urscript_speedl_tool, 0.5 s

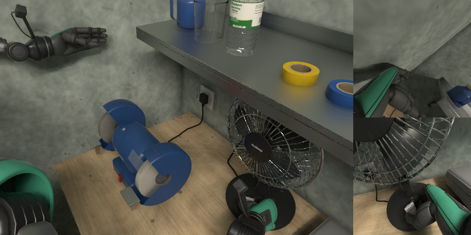R 208 643 494, -18 64 75, 97 0 23, 14, tips 15 27 124, 15 67 125, 7 45 63, -10 43 56, -22 42 51. L -236 271 803, 100 7 2, 2 -1 -100, 96, tips 15 12 123, 21 -106 124, 4 -106 125, -13 -107 122, -28 -104 102. Camera 697, 0 58 82, 100 0 0

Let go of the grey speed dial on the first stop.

speedl(in_tool([0.000, 0.000, 0.000, 0.00, 0.00, 0.00]), a=5) # right
rq_move(202) # right
set_thumb([-0.001, -0.020, 0.002]) # right
set_index([-0.002, 0.022, 0.002]) # right
set_middle([0.000, 0.000, 0.000]) # right
set_ring([0.000, 0.000, 0.000]) # right
set_little([0.000, 0.000, 0.000]) # right
speedl(in_tool([0.000, 0.000, 0.000, 0.00, 0.00, 0.00]), a=5) # left
rq_move(0) # left
set_thumb([0.000, 0.000, 0.000]) # left
set_index([0.000, 0.000, 0.000]) # left
set_middle([0.000, 0.000, 0.000]) # left
set_ring([0.000, 0.000, 0.000]) # left
set_little([0.000, 0.000, 0.000]) # left
